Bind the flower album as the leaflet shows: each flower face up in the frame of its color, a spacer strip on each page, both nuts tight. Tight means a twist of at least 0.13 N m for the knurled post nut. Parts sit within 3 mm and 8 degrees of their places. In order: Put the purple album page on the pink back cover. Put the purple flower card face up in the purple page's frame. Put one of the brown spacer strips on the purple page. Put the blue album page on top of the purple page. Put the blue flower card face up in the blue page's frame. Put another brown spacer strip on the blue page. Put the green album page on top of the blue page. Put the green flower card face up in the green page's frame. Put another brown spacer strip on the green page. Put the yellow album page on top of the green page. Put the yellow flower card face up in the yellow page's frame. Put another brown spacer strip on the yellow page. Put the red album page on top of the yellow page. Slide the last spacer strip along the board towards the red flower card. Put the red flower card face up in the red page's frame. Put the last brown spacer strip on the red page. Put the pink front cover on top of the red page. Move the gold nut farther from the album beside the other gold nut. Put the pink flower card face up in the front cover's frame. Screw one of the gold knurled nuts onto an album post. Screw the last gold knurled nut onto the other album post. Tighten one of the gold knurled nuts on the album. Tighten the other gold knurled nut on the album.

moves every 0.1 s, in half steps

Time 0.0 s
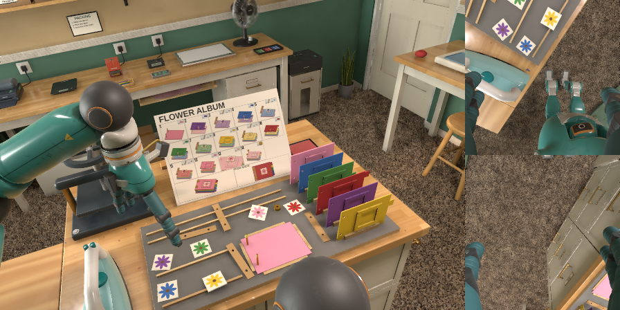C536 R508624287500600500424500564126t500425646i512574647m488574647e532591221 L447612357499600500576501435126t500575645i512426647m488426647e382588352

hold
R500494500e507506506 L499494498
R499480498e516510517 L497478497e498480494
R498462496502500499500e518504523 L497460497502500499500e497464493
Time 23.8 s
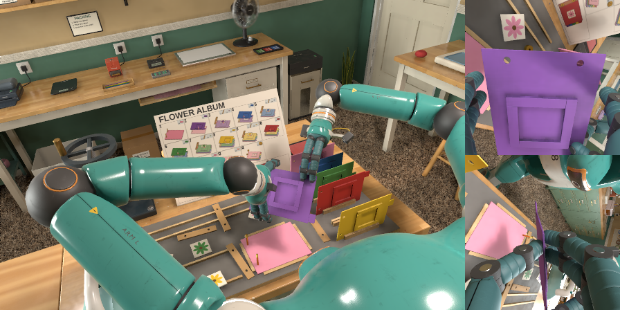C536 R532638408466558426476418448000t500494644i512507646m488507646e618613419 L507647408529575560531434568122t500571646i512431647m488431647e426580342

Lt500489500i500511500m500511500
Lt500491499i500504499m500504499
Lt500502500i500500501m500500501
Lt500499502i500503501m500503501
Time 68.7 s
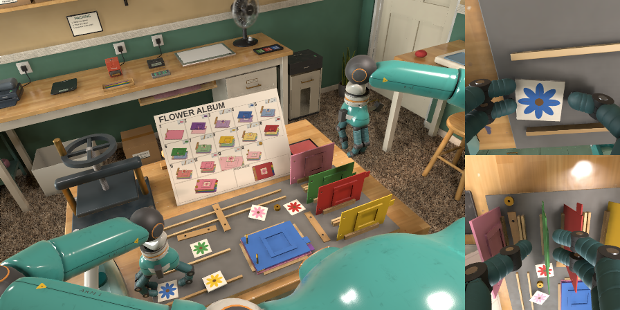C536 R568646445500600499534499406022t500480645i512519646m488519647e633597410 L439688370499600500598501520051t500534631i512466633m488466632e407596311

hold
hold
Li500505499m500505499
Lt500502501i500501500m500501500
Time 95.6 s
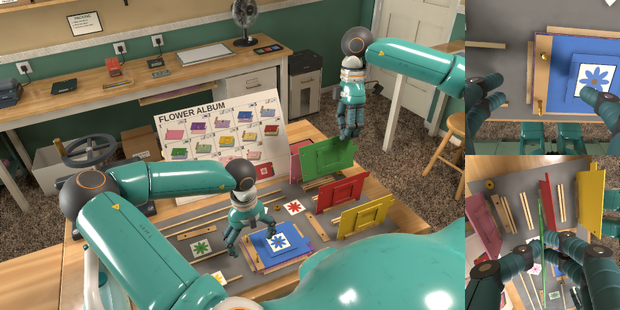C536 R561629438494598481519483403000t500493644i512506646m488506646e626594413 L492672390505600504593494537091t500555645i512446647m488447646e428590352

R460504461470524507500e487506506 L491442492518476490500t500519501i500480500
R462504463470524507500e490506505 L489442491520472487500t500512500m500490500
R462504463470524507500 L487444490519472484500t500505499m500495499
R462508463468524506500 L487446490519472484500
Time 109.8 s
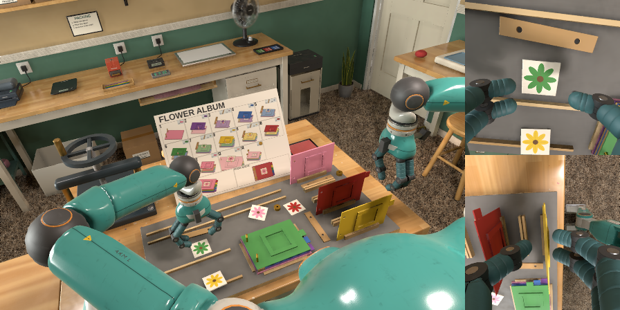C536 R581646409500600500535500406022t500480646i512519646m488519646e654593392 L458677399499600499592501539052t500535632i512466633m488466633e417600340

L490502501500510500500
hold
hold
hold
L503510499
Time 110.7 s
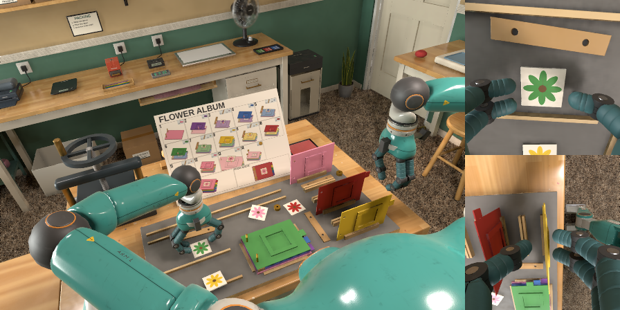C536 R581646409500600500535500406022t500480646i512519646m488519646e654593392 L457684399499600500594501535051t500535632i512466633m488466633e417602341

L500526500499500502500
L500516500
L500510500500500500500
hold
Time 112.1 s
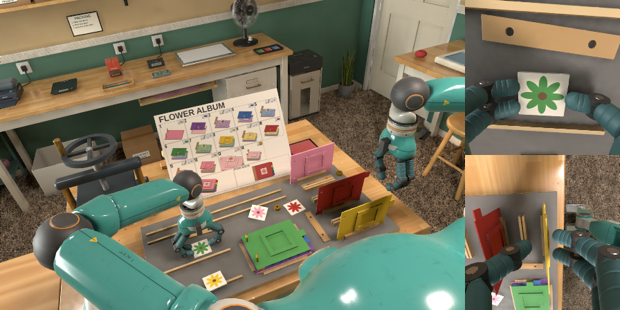C536 R581646409500600500535500406022t500480646i512519646m488519646e654593392 L457688399498600499594502535044t500531630i512470631m488470631e417604342

Lt500500501i500502499m500502499
Lt500499500i500502499
Lt500497499m500502499
hold
Lt500496498i500504499m500504499
Lm500504500
hold
R500506500 L500500500
R500520500 L502496501
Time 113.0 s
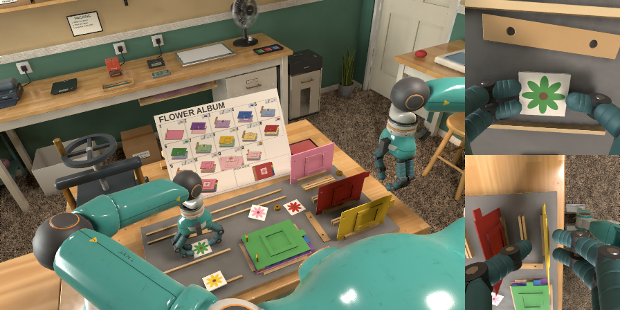C536 R581646409500600500535500406022t500480646i512519646m488519646e654593392 L457688399498600499594502535043t500532630i512472630m488472631e417604342

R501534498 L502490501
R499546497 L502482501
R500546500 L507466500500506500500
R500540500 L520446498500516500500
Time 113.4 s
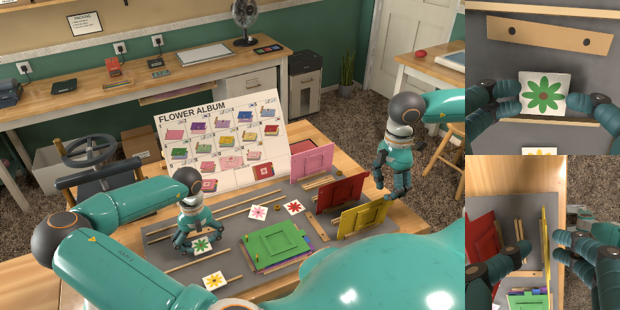C536 R581655408500600500535500406022t500480646i512519646m488519646e655596393 L458684399498600499594502533043t500532630i512472631m488472631e417603341

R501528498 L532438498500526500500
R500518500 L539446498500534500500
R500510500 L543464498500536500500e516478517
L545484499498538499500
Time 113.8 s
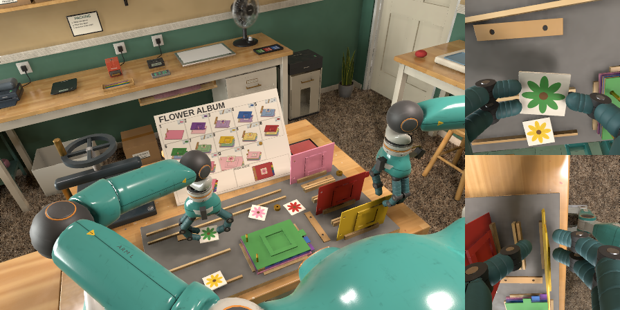C536 R581659408500600500535500406022t500480646i512519646m488519646e655597393 L465673398498600500599502511043t500532630i512472631m488472631e419597343

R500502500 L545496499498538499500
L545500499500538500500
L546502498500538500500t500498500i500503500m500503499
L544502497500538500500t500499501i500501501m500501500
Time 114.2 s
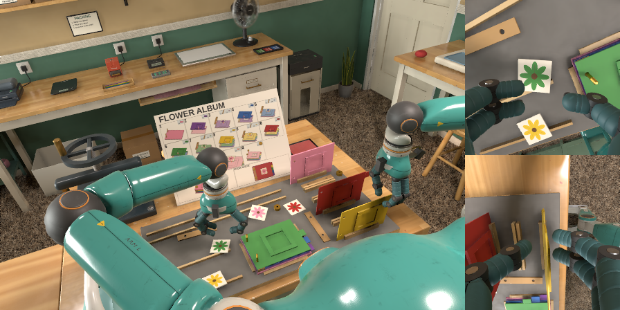C536 R581660408500600500535500406022t500480646i512519646m488519646e655597393 L474672398498600500599502486036t500528628i512475630m488475630e423597348

L529500499500524500500t500500501i500500501m500501500
Lt500497500i500502500m500502500
Lt500499500i500501500m500501500
L500500500500500500500t500499500i500499500m500499500
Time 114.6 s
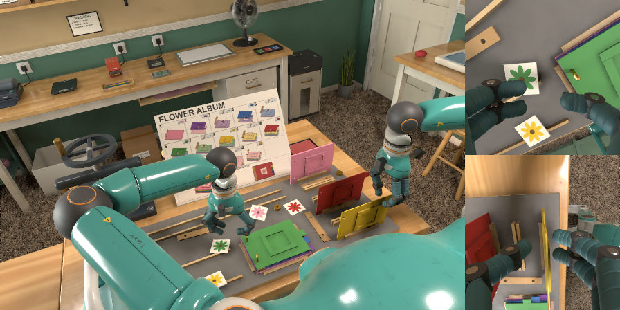C536 R581660408500600500535500406022t500480646i512519646m488519646e655597393 L479672398498600500596502472033t500526629i512477630m488477630e425598350

L500500500t500502500i500496500m500496500
L493502500497498498500t500509503i500490503m500489503
L486506501492492498500
L471512501486486496500
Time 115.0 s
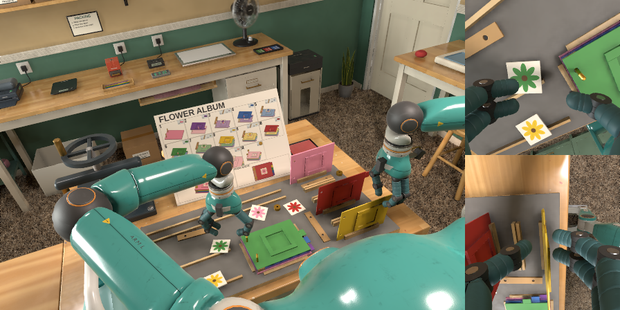C536 R581660408500600500535500406022t500480646i512519646m488519646e655597393 L477673398500600496597499475049t500534632i512468633m488468633e424598350

L461516502483482494500
L464516501483484494500
L474512500486488496500i500499500
L486506501
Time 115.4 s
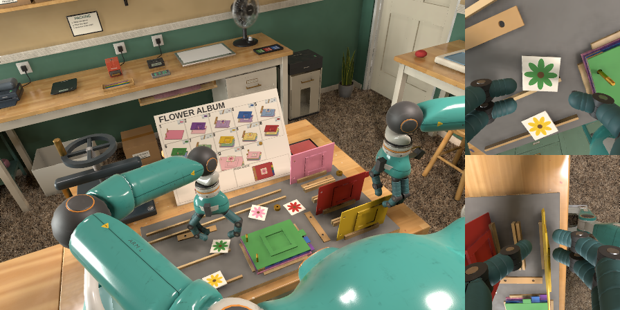C536 R581660408500600500535500406022t500480646i512519646m488519646e655597393 L470676398504599485599494486051t500535632i512467633m488466633e423601349

L496502500497498501500
hold
L500500500
hold
L500508500
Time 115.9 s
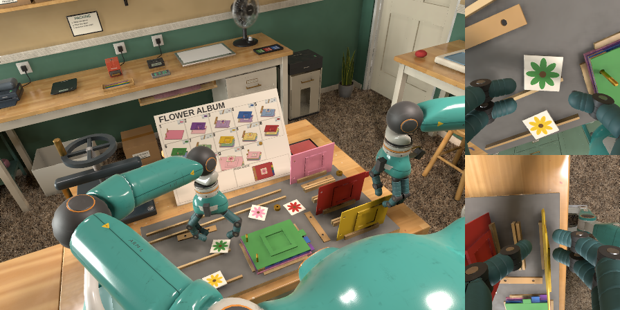C536 R581660408500600500535500406022t500480646i512519646m488519646e655597393 L470676398504599485599494486052t500535632i512466633m488466633e423602349

L501518498
L500532496502500501500
L499540494
L501536494
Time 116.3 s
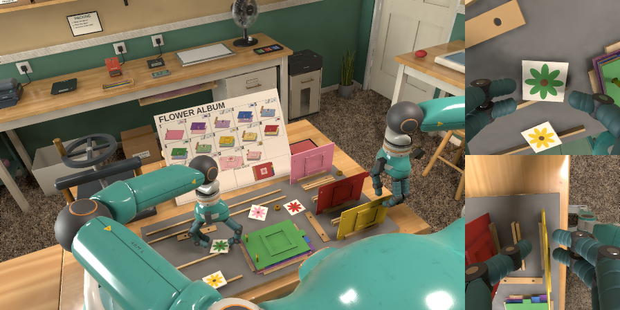C536 R581660408500600500535500406022t500480646i512519646m488519646e655597393 L470682397504599485599494486052t500535632i512466633m488466633e422605350

L502526497
L501518498
L501512498
hold
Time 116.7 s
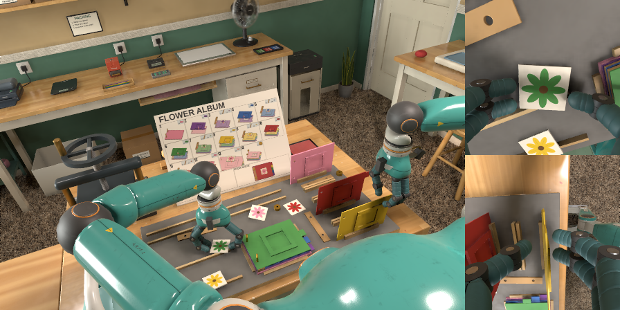C536 R581659408500600500535500406022t500480646i512519646m488519646e655597393 L470686397504599485599494486051t500534631i512466633m488466633e422607350

hold
hold
hold
L498504499t500495498i500505497m500505497
L498506499
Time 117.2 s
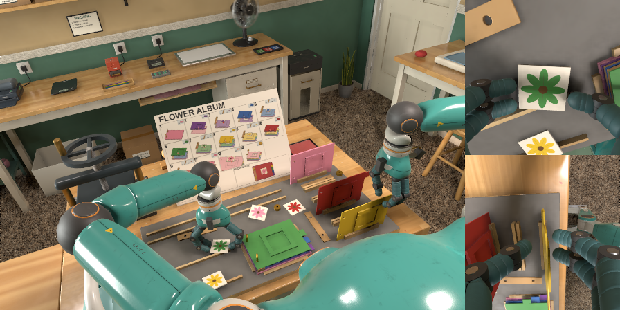C536 R581660408500600500535500406022t500480646i512519646m488519646e655597393 L470686397504599485599494486050t500534631i512467633m488467632e422607350

L498506499i500504498m500505498
Li500505500m500505500
Lt500502502i500501500m500501500
Lt500499501i500502499m500502499
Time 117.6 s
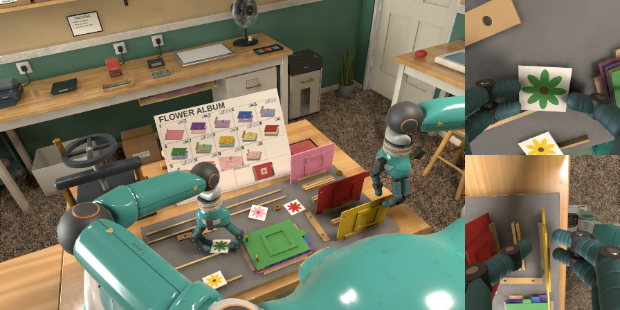C536 R581660408500600500535500406022t500480646i512519646m488519646e655597393 L470686397504599486599494486044t500532630i512471631m488471631e422607350

hold
Lt500497499i500502499m500502499
Lt500496499i500504500m500503500
hold
Lt500496499
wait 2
L499500497
L499496497
R500498500 L498486499
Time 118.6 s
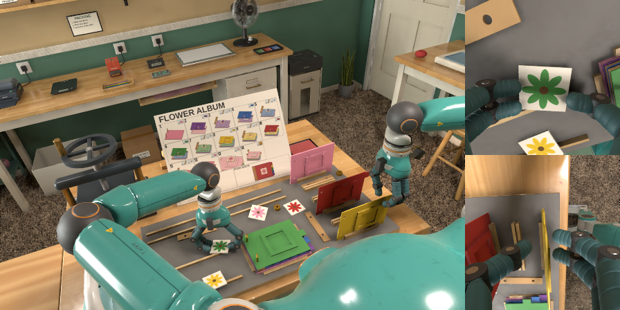C536 R581660408500600500535500406022t500480646i512519646m488519646e655597393 L470686396503599485599494486043t500532630i512472631m488472631e422607350

L500472500
L502448501500502500500e501468494
L506432501500504500500t500494498i500505498m500505499e503460495
L516440501501512498500
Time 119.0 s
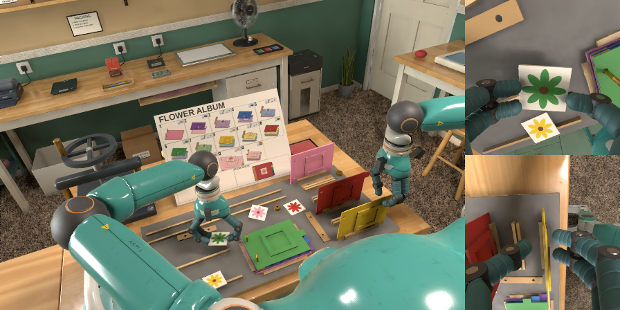C536 R581659408500600500535500406022t500480646i512519646m488519646e655597393 L471676397503599486599495485043t500532630i512472631m488472631e422601349

L529464499504524498500
L540482499506532499500
L547494501506536499500
L548500499505538496500
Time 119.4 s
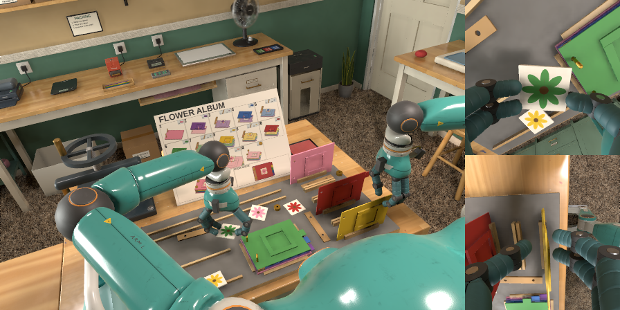C536 R581659408500600500535500406022t500480646i512519646m488519646e655597393 L477671396502599488594494467043t500532630i512472631m488472631e425599352

L548500499505538496500
L548500499507538497500
L547500501507538497500
L547500501506538499500
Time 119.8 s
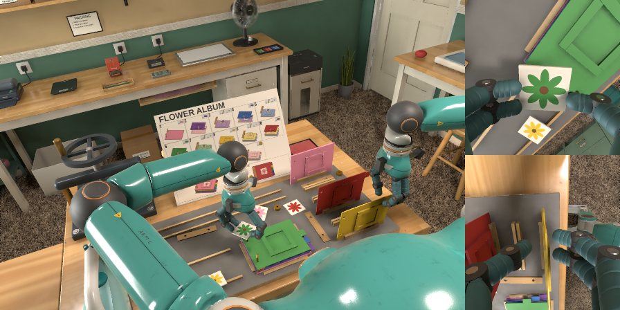C536 R581659408500600500535500406022t500480646i512519646m488519646e655597393 L488671397502600492579494439043t500532630i512472631m488472631e429600356

L548500499506538499500e529496525
L548500499507538500500
L548500499506538501500
L548502499504538500500
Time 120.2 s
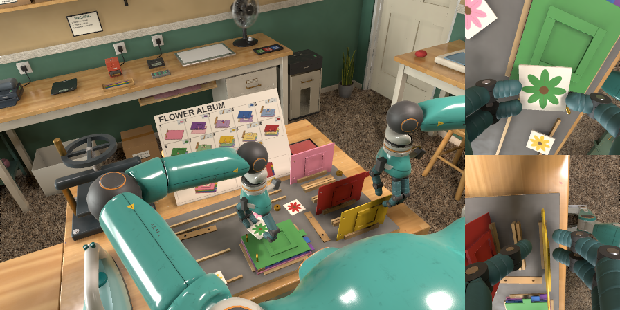C536 R581659408500600500535500406022t500480646i512519646m488519646e655597393 L499671396500600496558497419043t500532630i512472631m488472631e435599362

L547502501506538499500
L540516499506532499500
L532530498504526500500
L517540499502516501500
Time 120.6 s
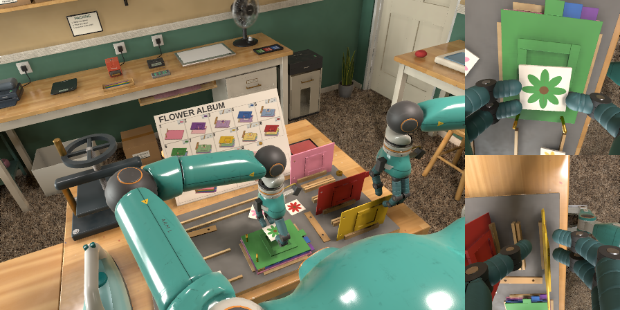C536 R581659408500600500535500406022t500480646i512519646m488519646e655597393 L507674396499600500537500407043t500532630i512472631m488472631e441602366

L506540501
L502526501
hold
hold
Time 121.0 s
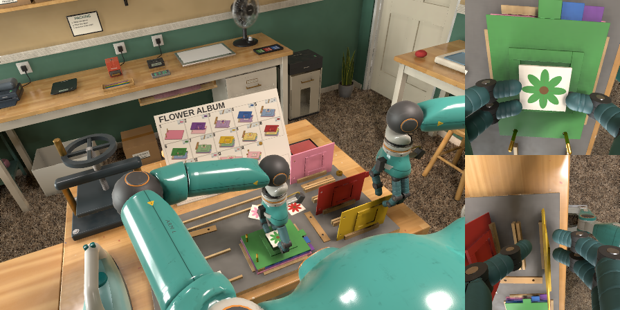C536 R581659408500600500535500406022t500480646i512519646m488519646e655597393 L508680396499600500534500406043t500532630i512472631m488472631e442605367

hold
Rt500505500i500497501m500496501 L498504499
Rt500506500i500496501 L498508499500502500500
Rt500506500i500496500m500495500 L500510500
Rt500506500i500494500m500494500 L500512500
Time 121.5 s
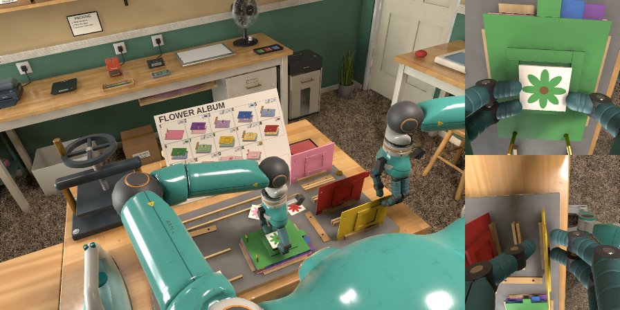C536 R581659408500600500535500406013t500485646i512516647m488515647e655597393 L508681396499600500534500406043t500532630i512472631m488472631e442606367

Rt500506500i500494500m500494500 L500510500
Rt500506500i500495500m500494500 L500506500
Rt500506500i500494500m500494500
Rt500505500i500494500m500494500
